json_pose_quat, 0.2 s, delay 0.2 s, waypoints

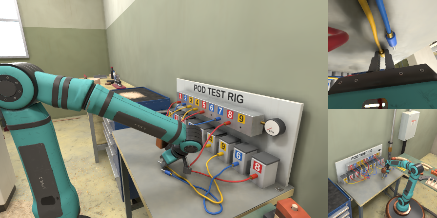R 441 -104 16, 4 64 -77, -100 7 0, 14. Camera -61 -607 479, 68 68 -28, 70 -71 -2
{"arm": {"position": [0.441, -0.104, 0.016], "rotation": [0.248, -0.642, 0.686, 0.235], "gripper": 0.014}}

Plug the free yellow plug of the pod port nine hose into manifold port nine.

{"arm": {"position": [0.438, -0.109, 0.048], "rotation": [0.260, -0.607, 0.717, 0.222], "gripper": 0.000}}
